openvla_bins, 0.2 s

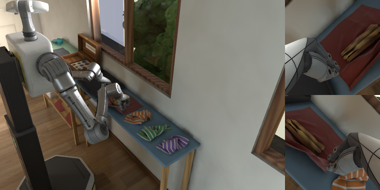R -139 93 1792, -6 85 52, 61 -38 69, 0, tips 17 44 135, 26 54 136, 7 52 136, -11 47 60. L -281 -12 1937, -17 86 47, -83 13 -54, 0, tips 17 -43 135, 26 -53 135, 7 -54 135, -11 -44 70. Base. Camera 1137, 3 -83 -56

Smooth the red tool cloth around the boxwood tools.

128 129 128 128 128 128 0 128 128 128 128 128 128 128 128 128 128 128 128 127 129 128 129 129 127 14 126 136 128 129 121 129 128 121 128 128 128 129 128 128 128
